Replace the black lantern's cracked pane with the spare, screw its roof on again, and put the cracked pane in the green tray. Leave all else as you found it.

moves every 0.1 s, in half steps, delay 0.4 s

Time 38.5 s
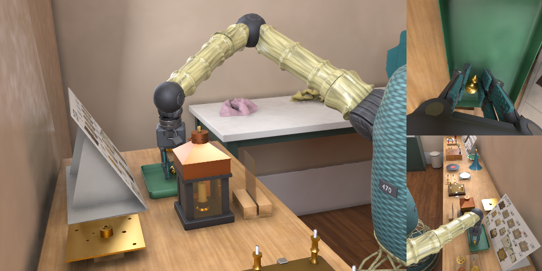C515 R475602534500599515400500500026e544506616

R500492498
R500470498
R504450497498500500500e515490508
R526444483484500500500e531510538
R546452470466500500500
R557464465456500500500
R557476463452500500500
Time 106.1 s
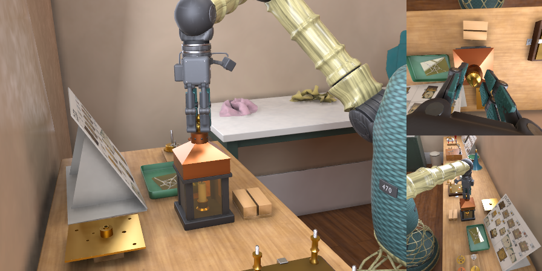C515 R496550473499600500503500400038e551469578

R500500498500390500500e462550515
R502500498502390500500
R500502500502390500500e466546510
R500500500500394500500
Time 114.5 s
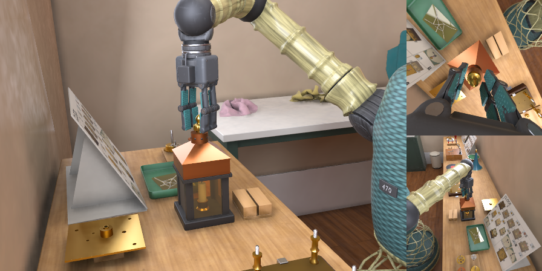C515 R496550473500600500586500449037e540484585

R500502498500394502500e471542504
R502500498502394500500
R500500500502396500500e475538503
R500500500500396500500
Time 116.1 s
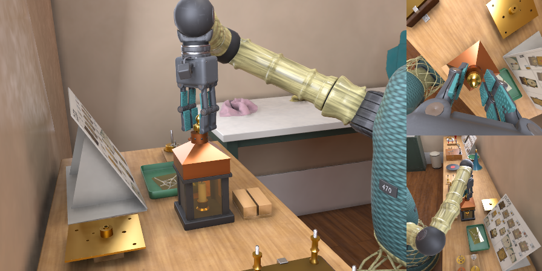C515 R496550473500600500419500558037e519516589

R500500500
hold
hold
R500500498500532500500
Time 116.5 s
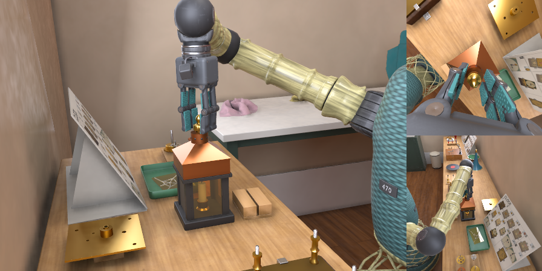C515 R496550473500600500418500557031e519516589

R500500498500576500500e512478502
R500500498500600500500
R500500498500604500500e518468502
R498500500500606500500
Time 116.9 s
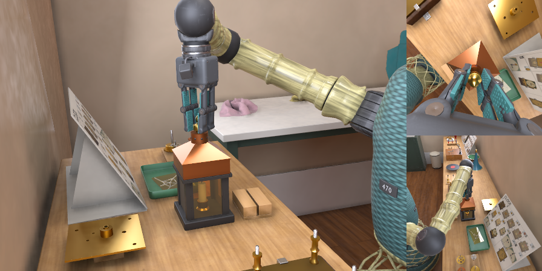C515 R496550473500600500420500560024e519516589

R498500500500604500500e518468500
R498500498500606500500
R498500498498606500500e520466499
R500500498498604500500
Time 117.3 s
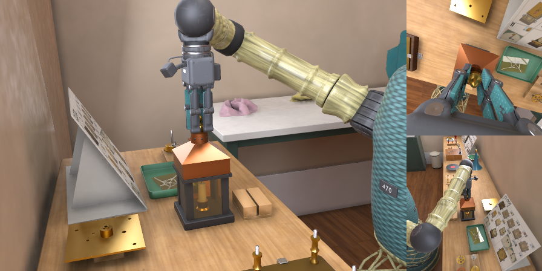C515 R496550473500600500483500598024e522510589

R500498500500606500500e523466497
R500498500500606500500
R500498498500606500500e525462495
R500498498500604500500
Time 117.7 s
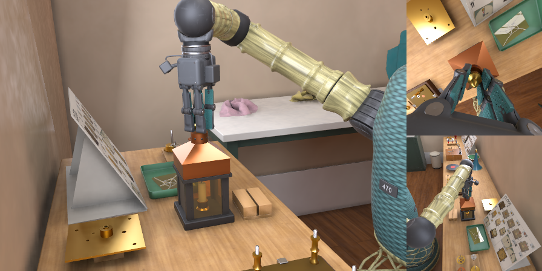C515 R496550473500600500559500580024e527502589

R500498498500604500500e529458492
R500498498500606500500
R500498498500608498500e532456486
R500498498500610498500
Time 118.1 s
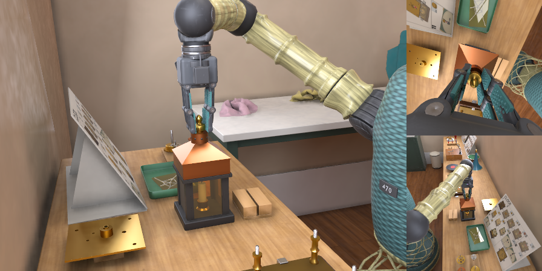C515 R496550473500600500598500522024e532494588

R500498498500610500500e536454482
R500498498500610500500
R500498498500610500500e542450473
R500498498500612500500
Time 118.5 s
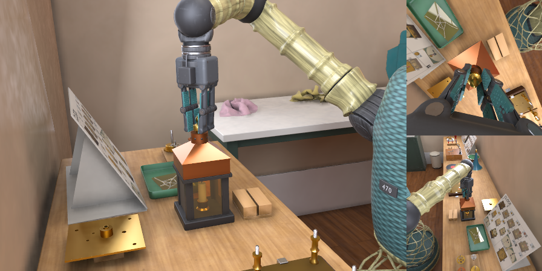C515 R496550473500600500577500436024e539484585

R500498498500612500500e547446466
R500498498500610500500
R500498498500610500500e552448454
R500498498500610500500
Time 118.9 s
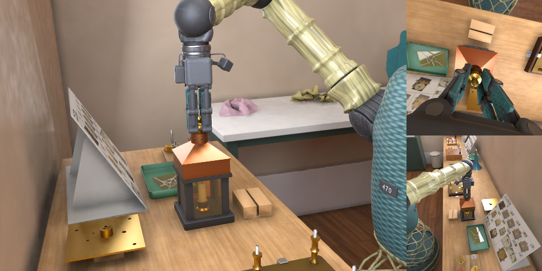C515 R496550473500600500502500400024e547474580

R500498498500610500500e558448441
R501498496502610500500
R501498496502610498500e560454427
R501500496502610498500
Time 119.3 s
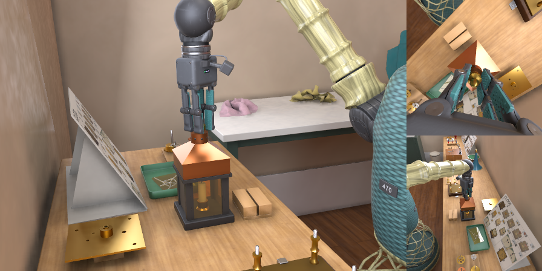C515 R496550473500600500426500433024e558462572

R500500498500610500500e561464415
R498500498502602500500
R498498498502564500500e535484444
hold
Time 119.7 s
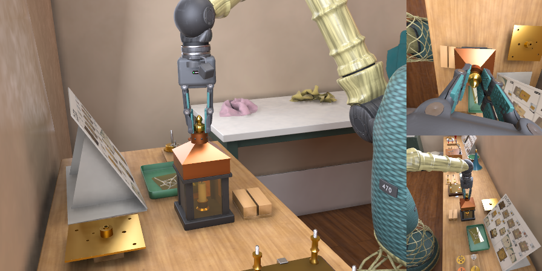C515 R496550473500600500400500501024e572451558

hold
hold
R500498498500502500540
R500498498500502500540
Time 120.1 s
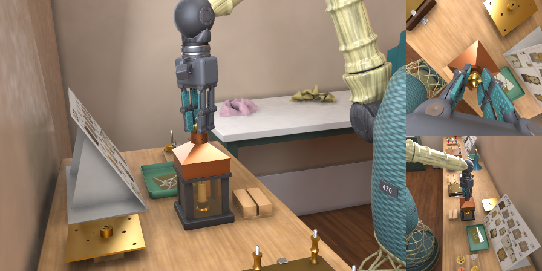C515 R496550473500600500424500565024e583445542

R500498498500500500540
R500500498500500500540
R500502500500500500540
R500500500500500500533
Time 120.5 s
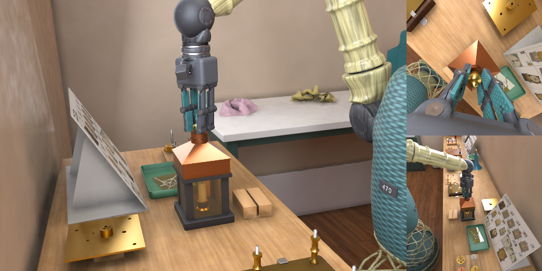C515 R496550473500600500425500566029e583445542

hold
hold
R502492500e509496493
R502476500e525490479
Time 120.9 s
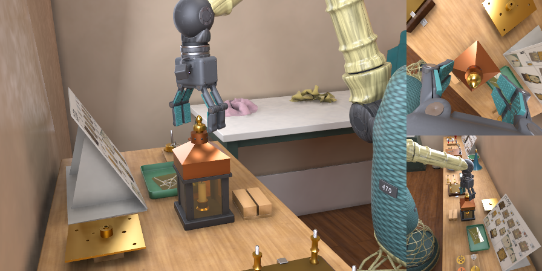C515 R496550473500600500425500566100e583445541

R504448499e539486481
R512420500e543486497
R523412507e533492538
R535428510e506502577
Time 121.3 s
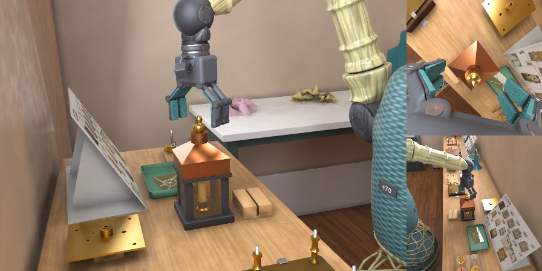C515 R496548473500600500425500566112e584444541

R525462509e492506563
R508488503
hold
hold
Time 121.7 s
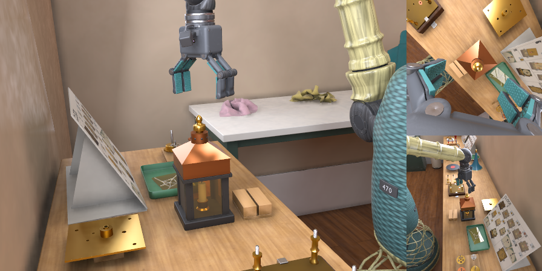C515 R500532474500600500425500566112e592442542

hold
hold
hold
hold
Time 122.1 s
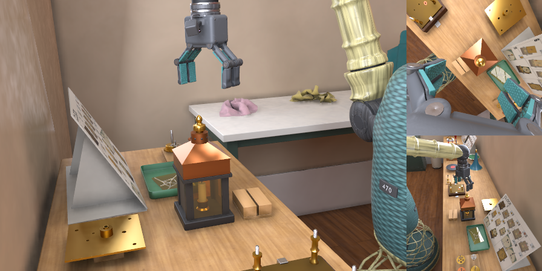C515 R502529474500600500425500566112e591442550

hold
hold
hold
hold
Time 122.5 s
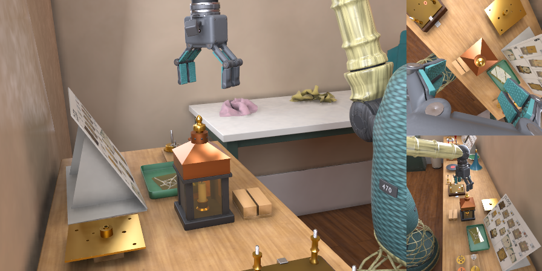C515 R502529475500600500425500566112e591443550

hold
hold
hold
hold
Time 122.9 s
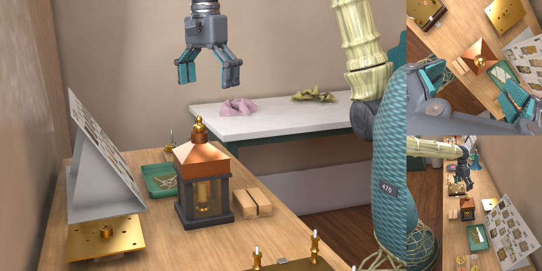C515 R502529475500600500425500566112e591443550

hold
hold
hold
hold
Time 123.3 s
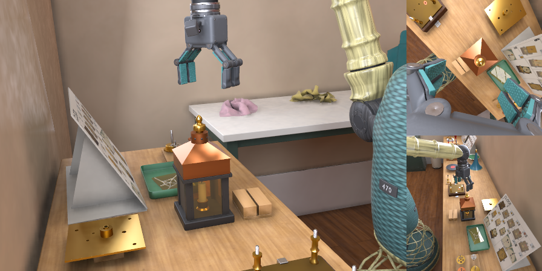C515 R502529475500600500425500566112e591443550

done
